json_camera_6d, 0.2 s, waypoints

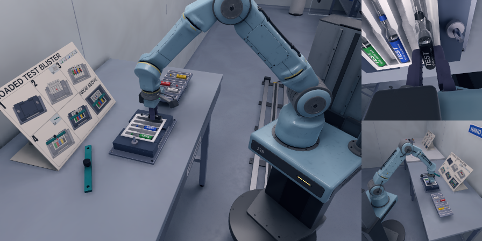R -103 -16 1023, 0 80 61, 29 -58 76, 17. Base. Camera 680, 0 -79 -61
{"arm": {"position": [-0.103, -0.016, 1.023], "rotation": [-0.956, -0.177, 0.233, 0.293, -0.579, 0.761], "gripper": 0.017}, "base": [0.000, 0.000, 0.000]}

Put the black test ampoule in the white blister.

{"arm": {"position": [-0.103, -0.009, 1.028], "rotation": [-0.956, -0.179, 0.232, 0.293, -0.586, 0.756], "gripper": 0.012}, "base": [0.000, 0.000, 0.000]}
